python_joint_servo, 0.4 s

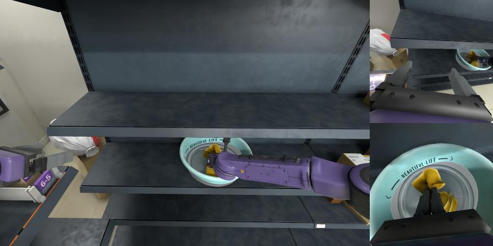R joints 99 32 60 92 20 59 78, 685 -145 837, 79 -2 -61, -3 -100 0, 9. L joints 80 112 120 136 80 51 3, 464 357 1077, 83 -22 -52, -26 -97 0, 94. Torso joints 664. Base. Head 0 34. Camera 139 0 1399, 82 0 -57, 0 -100 0
right.servo_j([1.727, 0.555, 1.040, 1.608, 0.351, 1.023, 1.369])
right.gripper.move(0.009)
left.servo_j([1.393, 1.960, 2.101, 2.378, 1.392, 0.897, 0.060])
left.gripper.move(0.094)
torso.move(0.664)
base.move(0.000, 0.000, 0.000)
head.move(0.001, 0.602)

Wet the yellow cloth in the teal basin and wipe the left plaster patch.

right.servo_j([1.572, 0.378, 1.082, 1.161, 0.695, 0.797, 1.123])
right.gripper.move(0.005)
left.servo_j([1.393, 1.960, 2.101, 2.378, 1.393, 0.896, 0.060])
